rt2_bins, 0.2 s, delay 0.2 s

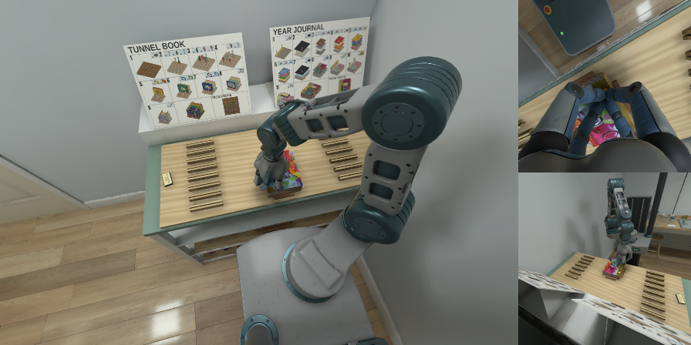R 362 48 88, 1 0 -100, 95 32 1, 6, tips 0 -12 154, 13 0 155, 0 13 154, -12 0 155. Base. Head -10 58. Camera 6 151 738, 52 -9 -85, -17 -99 0

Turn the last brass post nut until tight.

0 128 128 131 128 128 135 255 128 128 128 128 128 128 128 128 128 128 128 128 128 128 128 128 128
